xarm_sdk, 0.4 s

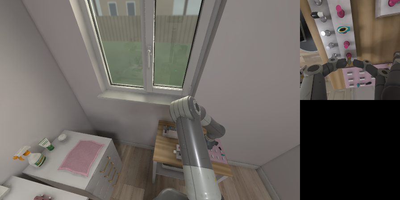R 542 -72 66, 2 0 -100, 100 -4 2, 15, tips 0 -20 157, 30 123 158, 0 18 160, -30 115 165. Base. Camera 21 187 891, 74 28 -62, 35 -94 0
arm.set_servo_cartesian([542.4, -71.7, 66.3, 178.7, 0.1, 87.8])
arm.set_gripper_position(82)
arm.move_thumb(0.0, -20.3, 157.4)
arm.move_index(30.3, 123.2, 158.2)
arm.move_middle(0.0, 17.7, 159.9)
arm.move_ring(-30.3, 115.1, 165.1)
base.move(0.0, 0.0, 0.0)

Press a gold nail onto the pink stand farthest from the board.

arm.set_servo_cartesian([542.4, -71.5, 66.3, 179.1, -1.6, 87.7])
arm.move_thumb(0.0, -20.1, 157.4)
arm.move_index(30.3, 123.9, 157.6)
arm.move_middle(0.0, 17.8, 159.8)
arm.move_ring(-30.3, 122.7, 158.6)
